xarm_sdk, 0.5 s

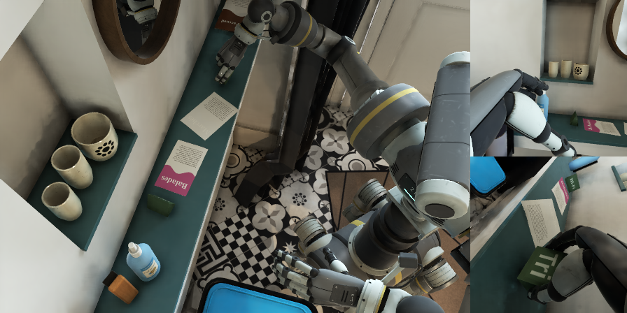R 317 -589 47, 26 -35 -90, 81 59 1, 55, tips 13 7 105, 20 75 106, 5 74 105, -8 35 47, -18 35 42. L 492 6 258, -3 -82 -58, -88 30 -38, 81, tips 13 10 103, 18 -89 104, 3 -89 105, -11 -90 102, -24 -88 86. Camera 696 116 954, -25 -42 -87, -86 51 0
right.set_servo_cartesian([317.2, -588.8, 46.9, 179.6, 25.9, 125.7])
right.set_gripper_position(584)
right.move_thumb(13.1, 6.7, 104.8)
right.move_index(19.8, 75.1, 105.8)
right.move_middle(5.2, 74.2, 105.1)
right.move_ring(-8.0, 35.2, 47.0)
right.move_little(-18.4, 35.0, 42.3)
left.set_servo_cartesian([492.5, 6.2, 258.0, -146.8, -46.6, -134.1])
left.set_gripper_position(850)
left.move_thumb(12.6, 10.3, 103.3)
left.move_index(17.8, -89.0, 104.3)
left.move_middle(3.3, -89.5, 105.3)
left.move_ring(-10.6, -90.1, 102.1)
left.move_little(-23.6, -87.9, 85.7)

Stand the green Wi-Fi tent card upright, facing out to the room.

right.set_servo_cartesian([316.8, -588.0, 29.8, 179.6, 26.0, 134.7])
right.set_gripper_position(431)
right.move_thumb(13.1, 20.7, 103.8)
right.move_index(19.6, 71.2, 106.1)
right.move_middle(5.1, 64.7, 104.0)
right.move_ring(-8.0, 35.3, 46.9)
right.move_little(-18.0, 34.6, 42.6)
left.set_servo_cartesian([492.4, 6.3, 258.4, -146.8, -46.6, -134.2])
